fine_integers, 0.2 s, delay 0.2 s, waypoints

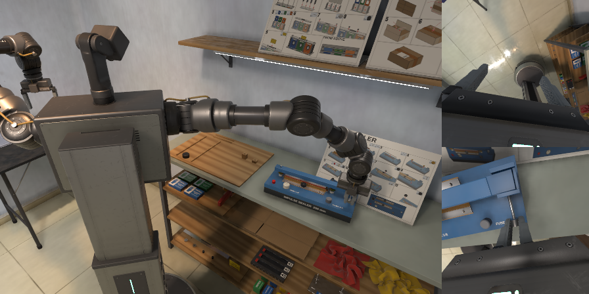R -88 -859 100, 12 -11 -99, -68 -74 0, 15. L 533 380 358, 0 0 -100, 0 -100 0, 110. Base. Camera -823 -201 864, 84 -16 -52, -19 -98 -1
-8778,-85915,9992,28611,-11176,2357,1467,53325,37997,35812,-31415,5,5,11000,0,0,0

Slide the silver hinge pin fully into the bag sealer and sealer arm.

-8533,-86128,10024,28548,-11230,2403,842,53320,38070,35834,-31417,5,5,11000,1,0,9
